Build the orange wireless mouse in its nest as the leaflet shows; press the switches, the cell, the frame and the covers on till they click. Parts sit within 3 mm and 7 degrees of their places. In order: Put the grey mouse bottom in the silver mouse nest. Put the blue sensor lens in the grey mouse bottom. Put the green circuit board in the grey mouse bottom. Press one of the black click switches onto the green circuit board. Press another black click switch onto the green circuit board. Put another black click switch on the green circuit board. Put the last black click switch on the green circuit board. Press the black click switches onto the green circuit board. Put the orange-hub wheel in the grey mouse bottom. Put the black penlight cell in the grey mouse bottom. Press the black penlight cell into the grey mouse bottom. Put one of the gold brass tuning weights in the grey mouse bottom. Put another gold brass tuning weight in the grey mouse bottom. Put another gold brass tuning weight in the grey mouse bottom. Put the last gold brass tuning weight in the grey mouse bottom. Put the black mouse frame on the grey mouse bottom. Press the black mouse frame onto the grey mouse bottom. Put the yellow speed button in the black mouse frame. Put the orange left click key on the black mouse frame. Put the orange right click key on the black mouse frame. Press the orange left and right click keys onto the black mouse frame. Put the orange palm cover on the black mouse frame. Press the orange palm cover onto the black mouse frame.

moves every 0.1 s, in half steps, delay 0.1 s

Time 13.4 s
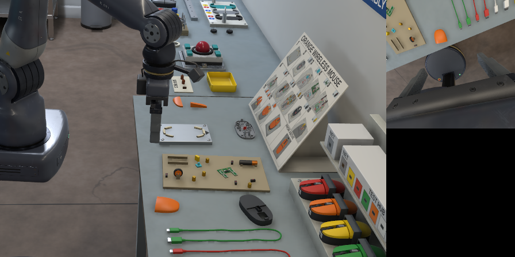C528 R494667556501600500503500400110e426575591

hold
B505502504
B517507515
R502500502 B530514527
B539518534
B537517532
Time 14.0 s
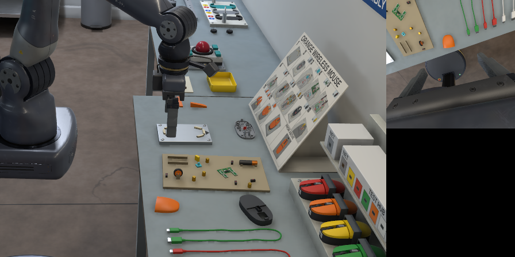C528 R505667566501600500508500400110e433575596

R500500500 B527512524
B512505511
hold
hold
hold
